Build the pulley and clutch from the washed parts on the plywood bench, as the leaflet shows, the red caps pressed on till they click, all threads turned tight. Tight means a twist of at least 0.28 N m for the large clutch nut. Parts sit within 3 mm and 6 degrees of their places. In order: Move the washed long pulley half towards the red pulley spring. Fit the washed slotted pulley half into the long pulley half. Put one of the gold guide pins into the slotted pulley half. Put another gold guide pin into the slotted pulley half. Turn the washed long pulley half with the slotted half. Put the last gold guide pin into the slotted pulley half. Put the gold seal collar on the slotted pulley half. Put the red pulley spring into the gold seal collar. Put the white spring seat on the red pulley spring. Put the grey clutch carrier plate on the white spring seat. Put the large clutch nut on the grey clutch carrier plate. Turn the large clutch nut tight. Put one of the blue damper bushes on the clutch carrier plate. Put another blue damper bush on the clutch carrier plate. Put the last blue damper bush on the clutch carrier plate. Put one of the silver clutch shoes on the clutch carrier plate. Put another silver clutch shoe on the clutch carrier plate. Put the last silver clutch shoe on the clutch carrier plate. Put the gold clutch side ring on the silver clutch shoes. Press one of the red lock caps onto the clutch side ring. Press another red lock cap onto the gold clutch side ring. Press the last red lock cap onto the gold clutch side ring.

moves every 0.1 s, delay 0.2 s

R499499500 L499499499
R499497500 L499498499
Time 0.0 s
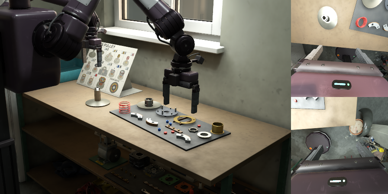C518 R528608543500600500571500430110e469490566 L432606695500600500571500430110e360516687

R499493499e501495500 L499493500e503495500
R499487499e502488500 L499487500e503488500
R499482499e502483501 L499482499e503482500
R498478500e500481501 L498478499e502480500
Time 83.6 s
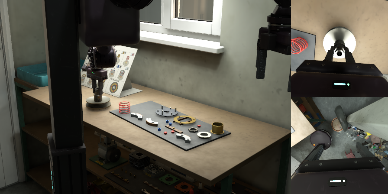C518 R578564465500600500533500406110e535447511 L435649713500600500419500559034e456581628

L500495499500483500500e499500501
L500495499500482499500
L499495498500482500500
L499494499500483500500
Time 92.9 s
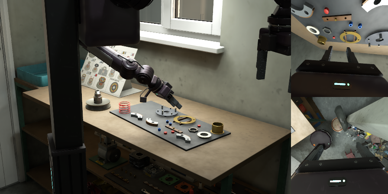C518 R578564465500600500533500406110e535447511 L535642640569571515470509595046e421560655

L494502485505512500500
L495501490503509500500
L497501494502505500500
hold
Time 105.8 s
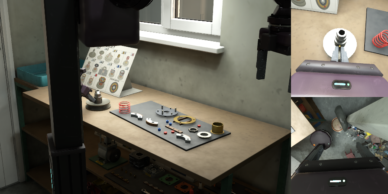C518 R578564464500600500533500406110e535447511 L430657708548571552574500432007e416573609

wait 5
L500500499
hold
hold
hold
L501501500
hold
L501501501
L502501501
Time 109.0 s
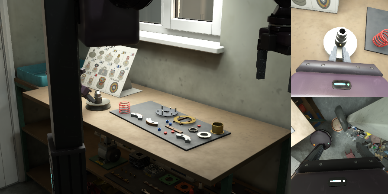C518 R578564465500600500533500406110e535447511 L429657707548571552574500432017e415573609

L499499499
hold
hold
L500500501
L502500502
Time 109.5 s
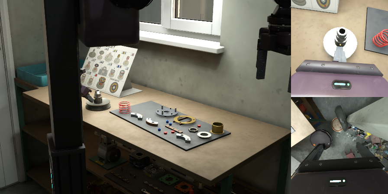C518 R578564465500600500533500406110e535447511 L429657707548571552574500432000e415573609

L503499503
L502499503
L501499502
hold
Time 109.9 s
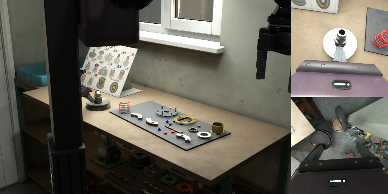C518 R578564465500600500533500406110e535447511 L430657708548571552574500432000e416573610

L501499501
hold
hold
L497497498
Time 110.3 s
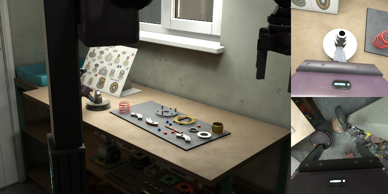C518 R578564465500600500533500406110e535447511 L430657708548571552574500433000e416573610

L494490495
L494473495e497497486
L497457496e497496482
L499457497500501500500
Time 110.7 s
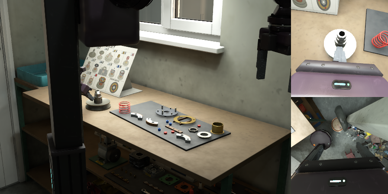C518 R578564465500600500533500406110e535447511 L429651707548571552574500432000e415572606

L503466496500502500510
L507478495500503501508
L511489494500504502521
L522497489499507503500
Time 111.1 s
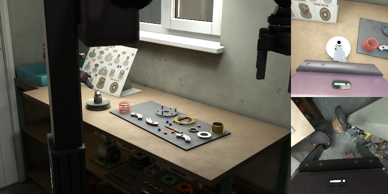C518 R578564464500600500533500406110e535447511 L430636706548571551572501431000e413570600

L532500483499510505540
L541502478500512507535
L546503475500514508538
L548503474499515508500e510504491
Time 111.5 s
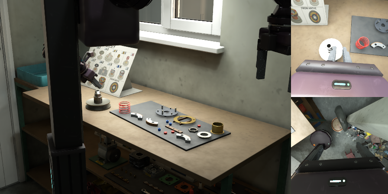C518 R578564465500600500533500406110e535447511 L444636699549576544562506421035e415570596

L547503475499515508519e511504493
L547504475499515507500
L547504475499515507500
L547504474498515506500
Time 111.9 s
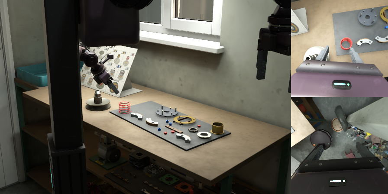C518 R578564464500600500533500406110e535447511 L465638687548582532541511410068e419571592

L547503474498516506500
L547503475499516505500
L547503475499516505503
L547503475498516505500e515510513
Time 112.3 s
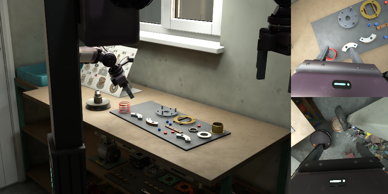C518 R578564464500600500533500406110e535447511 L486639676546587519517512402068e422574594

L547503475498516504500e518511515
L547503474498517503500e519511517
L546502475498517503503
L547502475498516502500
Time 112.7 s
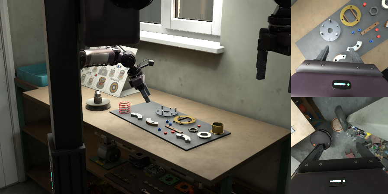C518 R578564464500600500533500406110e535447511 L508641664543590506492510401071e429578600

L547502475498516502500
L546502474498517502500
L547502474498517501500
L547502475497517501500e539504516
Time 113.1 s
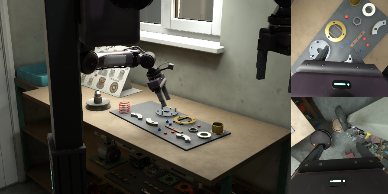C518 R578564464500600500533500406110e535447511 L529642653539592493467507406071e441582609

L546502475497517500500e542502515
L546501474497516499500
L546501475497516499500
L546501475497516499500
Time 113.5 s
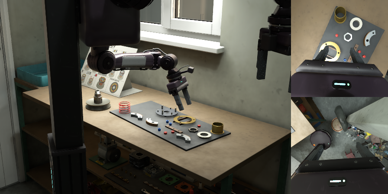C518 R578564464500600500533500406110e535447511 L550644642535591479444503417071e458583615

L546502475497516498500
L544503477497516498500
L539505479497514498500
L528509485498510499500
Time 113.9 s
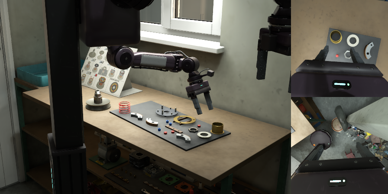C518 R578564464500600500533500406110e535447511 L571645631530589467425500434071e477578623

L515512491499506499500
L506511496
L500509499
L499506501
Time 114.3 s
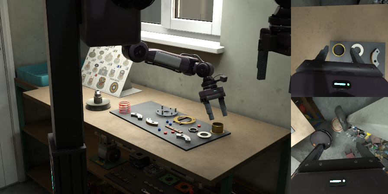C518 R578564464500600500533500406110e535447511 L580650626527589462418500442071e487573627

L499504500
L499502500
hold
hold
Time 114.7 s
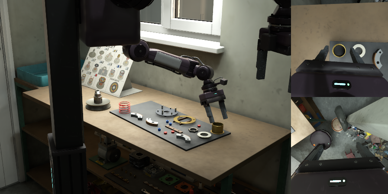C518 R578564464500600500533500406110e535447511 L580652626527588462418500442071e488573628

hold
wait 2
L498498501
L497498501
hold
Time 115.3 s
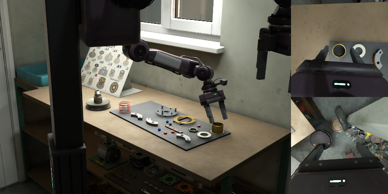C518 R578564464500600500533500406110e535447511 L580652626527588462419500442071e487573628

hold
hold
L499508501
L499517501
L498519501
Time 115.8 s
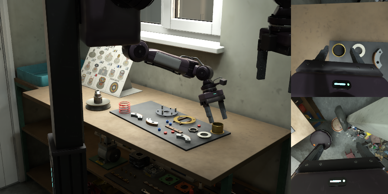C518 R578564464500600500533500406110e535447511 L579653626527588462419500442071e488573628

L498514501
L498508500
L499503500
L499501500
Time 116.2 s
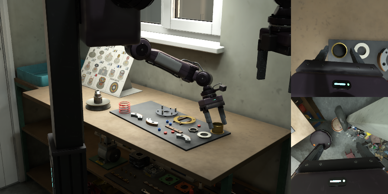C518 R578564464500600500533500406110e535447511 L579660626527588462419500442071e490571629

hold
hold
L498498500500501500460
L498499500500501500460
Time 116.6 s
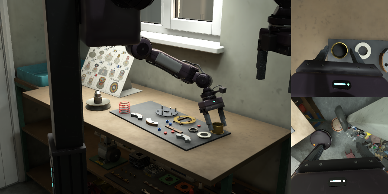C518 R578564464500600500533500406110e535447511 L579661626527588462419500442071e490571629

L498499500500500500460
L498499500
L498499500500500500460
L499499500500500500490
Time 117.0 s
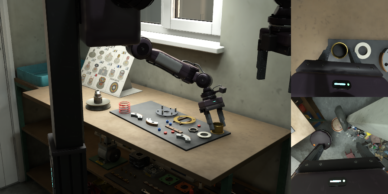C518 R578564464500600500533500406110e535447511 L579661626527588462418500443049e490571629

L499498500500500500490
L498491500500500500490
L498485500
L499487501
L498491500
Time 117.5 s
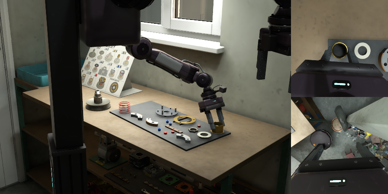C518 R578564464500600500533500406110e535447511 L579659626527589462418500442049e489572629

L498495500
hold
hold
L497487502500498500500
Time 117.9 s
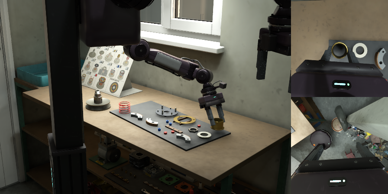C518 R578564464500600500533500406110e535447511 L579656626527589462418500443049e488572629

L493476504500497501500e491507492
L488479506500495502500
L483488509500492503500
L473493516500486506500
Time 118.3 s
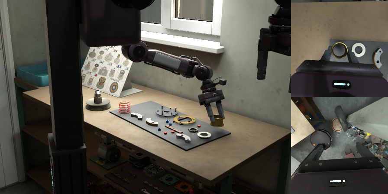C518 R578564464500600500533500406110e535447511 L578650627527589463420499440049e484575626

L462494523501481509500
L455495526501477510500
L453495527501476510500
L453495528502476511500
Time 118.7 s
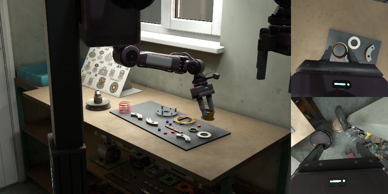C518 R578564464500600500533500406110e535447511 L564647635526592471437493422049e473580620

L453495528502476510500
L454495527502475509500
L454495528503475508500
L453495528503475507500
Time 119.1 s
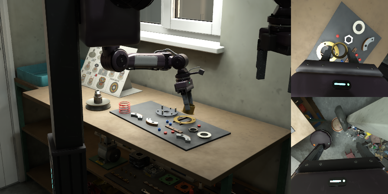C518 R578564464500600500533500406110e535447511 L544645648521596482471489405049e463583612

L453495528503474506500
L453495527504474506500
L453495528505475505500
L454494528505475504500
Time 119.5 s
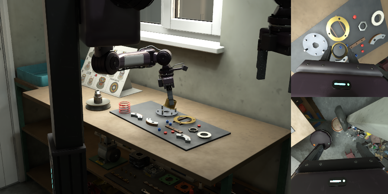C518 R578564464500600500533500406110e535447511 L524643660515599494512492401049e455583606

L454494528505475503500
L454494528505474503500
L453494528506474502500
L453494528506475501500
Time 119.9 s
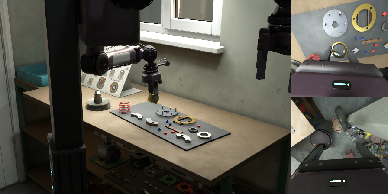C518 R578564464500600500533500406110e535447511 L504640672509599506548501413049e445582603

L453494528506475500500
L454494527507475499500
L454494527508475499500
L454493528508475498500
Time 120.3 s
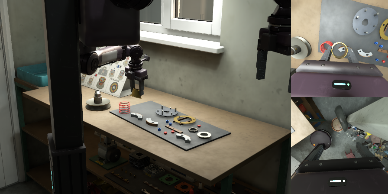C518 R578564465500600500533500406110e535447511 L484638685504598518578508438049e435580601

L453493528508475497500
L453493527508475497500
L454494527509476496500
L454494527510476495500
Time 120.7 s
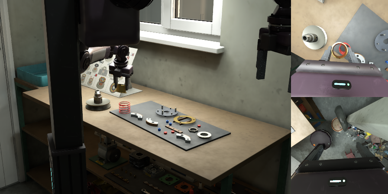C518 R578564465500600500533500406110e535447511 L463635697498596530596510474049e429578600

L454494526509476495500
L459496523508479496500
L466501519507483497500
L477506513505489498500
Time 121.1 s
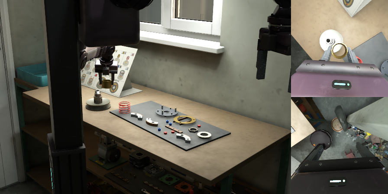C518 R578564465500600500533500406110e535447511 L444633709492591540599504511049e428578601

L488509507503494499500
L494510503
L497509500500499500500
L499506499
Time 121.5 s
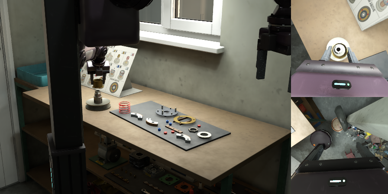C518 R578564465500600500533500406110e535447511 L435636715488589544597500526049e426577602

L499503499
L499502499
hold
hold
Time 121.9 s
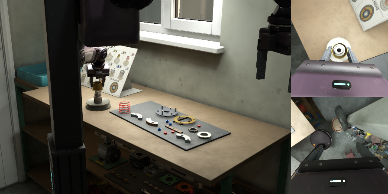C518 R578564465500600500533500406110e535447511 L435639714488589544597500526049e426577603

L500499500
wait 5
L500500499
hold
hold
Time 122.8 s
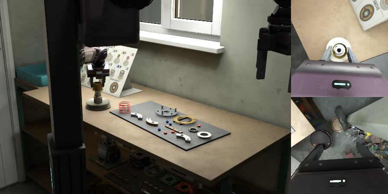C518 R578564465500600500533500406110e535447511 L435639714488589544597500526049e426577603

L499499499
hold
L499507499
L498520499501500500500
L498524500
L499518500
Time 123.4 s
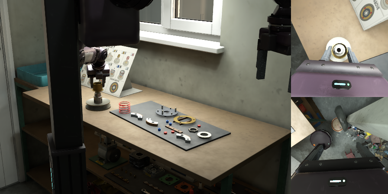C518 R578564465500600500533500406110e535447511 L435642714488589544597500526049e425577603

L500510499
L500505499
hold
hold
